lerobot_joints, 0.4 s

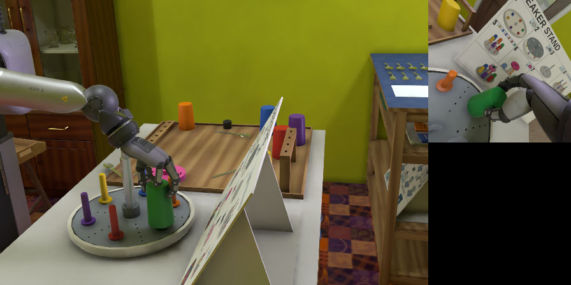R joints 112 57 55 75 -89 -43 27, 621 -342 911, 0 2 -100, 99 -11 0, 41, tips 13 12 105, 20 66 106, 5 66 105, -8 36 47. Torso joints 724. Base. Camera 944 -1129 1336, -23 90 -37, 97 23 -4
{"j1.pos": 111.6, "j2.pos": 57.0, "j3.pos": 54.9, "j4.pos": 74.6, "j5.pos": -89.0, "j6.pos": -42.5, "j7.pos": 26.7, "grip.pos": 51, "thumb_x.pos": 13.2, "thumb_y.pos": 12.4, "thumb_z.pos": 104.6, "index_x.pos": 19.7, "index_y.pos": 66.1, "index_z.pos": 105.8, "middle_x.pos": 5.1, "middle_y.pos": 66.3, "middle_z.pos": 105.3, "ring_x.pos": -8.2, "ring_y.pos": 35.8, "ring_z.pos": 47.3, "t1.pos": 724.2, "forward.pos": 0.0, "left.pos": 0.0, "turn_left.pos": 0.0}

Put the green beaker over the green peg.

{"j1.pos": 110.6, "j2.pos": 56.9, "j3.pos": 54.4, "j4.pos": 74.6, "j5.pos": -89.4, "j6.pos": -41.0, "j7.pos": 27.3, "grip.pos": 33, "thumb_x.pos": 14.8, "thumb_y.pos": 24.4, "thumb_z.pos": 102.6, "index_x.pos": 19.2, "index_y.pos": 59.6, "index_z.pos": 105.3, "middle_x.pos": 5.1, "middle_y.pos": 60.7, "middle_z.pos": 104.4, "ring_x.pos": -8.1, "ring_y.pos": 35.8, "ring_z.pos": 47.3, "t1.pos": 724.3, "forward.pos": 0.0, "left.pos": 0.0, "turn_left.pos": 0.0}
